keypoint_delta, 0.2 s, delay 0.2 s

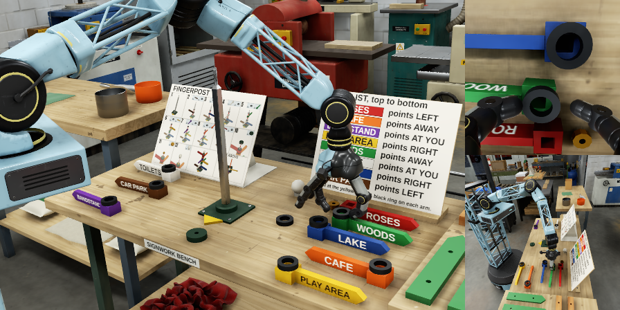R 239 663 1285, 2 100 -2, -76 3 65, 58, tips 0 -37 170, 30 112 167, 0 45 173, -30 117 164. Base. Camera 711, -3 36 93, 100 7 0

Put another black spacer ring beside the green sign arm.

R471448505529501510463499494t500482506i500513490m500505505r500506495 B500500500
